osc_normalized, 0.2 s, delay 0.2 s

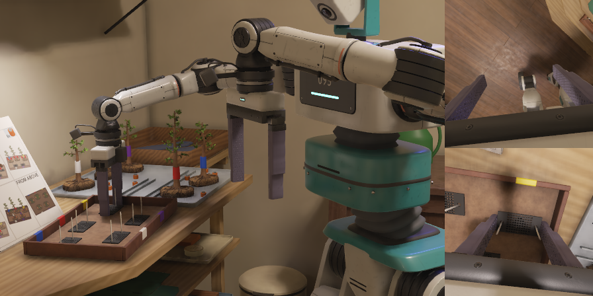R 460 -519 25, 0 0 -100, -64 -77 0, 81. L 408 166 231, 0 0 -100, 0 -100 0, 128. Base. Camera 1029 1283 559, -44 -88 -20, -89 45 -2

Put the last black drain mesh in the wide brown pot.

[0.000, 0.000, 0.000, 0.000, 0.000, 0.000, -0.50, 0.000, 0.000, 0.000, 0.000, 0.000, 0.000, -1.00, 0.000, 0.000, 0.000]
